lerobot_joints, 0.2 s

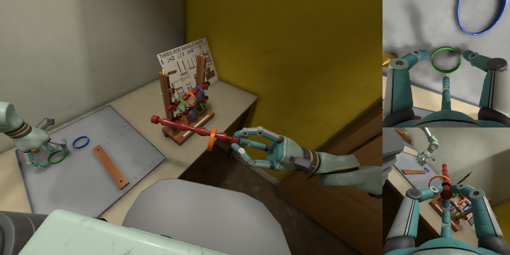R joints 83 67 -107 138 34 22 100, 344 -60 249, 13 99 4, 96 -14 25, 19, tips 0 -16 146, 14 9 146, -17 10 146. L joints 96 98 -109 86 -117 91 -97, 280 666 30, 0 0 -100, 52 -85 0, 75, tips 0 46 146, 39 -22 147, -39 -23 147. Torso joints 300. Base. Head 12 48. Camera 100 18 553, 65 14 -75, 21 -98 0
{"right_j1.pos": 83.2, "right_j2.pos": 67.2, "right_j3.pos": -107.2, "right_j4.pos": 137.5, "right_j5.pos": 33.9, "right_j6.pos": 21.5, "right_j7.pos": 100.0, "right_grip.pos": 13, "right_thumb_x.pos": 0.0, "right_thumb_y.pos": -16.2, "right_thumb_z.pos": 146.0, "right_index_x.pos": 14.4, "right_index_y.pos": 8.6, "right_index_z.pos": 146.2, "right_middle_x.pos": -16.9, "right_middle_y.pos": 9.7, "right_middle_z.pos": 145.8, "left_j1.pos": 96.2, "left_j2.pos": 98.1, "left_j3.pos": -109.5, "left_j4.pos": 86.4, "left_j5.pos": -116.9, "left_j6.pos": 91.1, "left_j7.pos": -97.2, "left_grip.pos": 53, "left_thumb_x.pos": 0.0, "left_thumb_y.pos": 45.5, "left_thumb_z.pos": 146.3, "left_index_x.pos": 39.3, "left_index_y.pos": -22.5, "left_index_z.pos": 146.7, "left_middle_x.pos": -39.3, "left_middle_y.pos": -22.8, "left_middle_z.pos": 146.7, "t1.pos": 299.6, "forward.pos": 0.0, "left.pos": 0.0, "turn_left.pos": 0.0, "pan.pos": 12.0, "tilt.pos": 48.0}

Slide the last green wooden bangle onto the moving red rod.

{"right_j1.pos": 83.1, "right_j2.pos": 67.3, "right_j3.pos": -107.1, "right_j4.pos": 137.5, "right_j5.pos": 33.9, "right_j6.pos": 21.7, "right_j7.pos": 99.8, "right_grip.pos": 3, "right_thumb_x.pos": -2.0, "right_thumb_y.pos": 5.8, "right_thumb_z.pos": 133.9, "right_index_x.pos": -16.6, "right_index_y.pos": -7.4, "right_index_z.pos": 123.2, "right_middle_x.pos": 13.1, "right_middle_y.pos": -7.3, "right_middle_z.pos": 124.8, "left_j1.pos": 95.6, "left_j2.pos": 97.7, "left_j3.pos": -111.2, "left_j4.pos": 86.1, "left_j5.pos": -115.3, "left_j6.pos": 88.0, "left_j7.pos": -95.9, "left_grip.pos": 53, "left_thumb_x.pos": 0.0, "left_thumb_y.pos": 45.3, "left_thumb_z.pos": 146.2, "left_index_x.pos": 39.7, "left_index_y.pos": -22.3, "left_index_z.pos": 146.7, "left_middle_x.pos": -39.0, "left_middle_y.pos": -22.8, "left_middle_z.pos": 146.6, "t1.pos": 299.6, "forward.pos": 0.1, "left.pos": 0.0, "turn_left.pos": 0.0, "pan.pos": 11.9, "tilt.pos": 48.0}
